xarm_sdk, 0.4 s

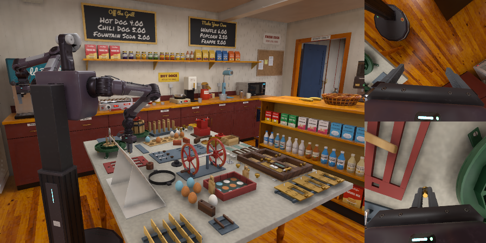R 372 -181 43, 1 0 -100, 29 96 0, 12. L 238 569 403, 0 0 -100, 0 100 0, 110. Base. Camera -1041 -986 621, 94 26 -22, 27 -96 -1
right.set_servo_cartesian([372.2, -180.7, 42.8, 179.9, 0.4, 163.3])
right.set_gripper_position(96)
left.set_servo_cartesian([238.3, 569.1, 402.9, -179.9, -0.2, -180.0])
left.set_gripper_position(850)
base.move(0.0, 0.0, 0.0)

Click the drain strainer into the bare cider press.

right.set_servo_cartesian([367.5, -145.4, 141.5, 180.2, 0.3, 184.7])
right.set_gripper_position(0)
left.set_servo_cartesian([237.6, 568.7, 403.1, -179.9, -0.1, -180.0])
base.move(-0.1, 0.0, 0.0)
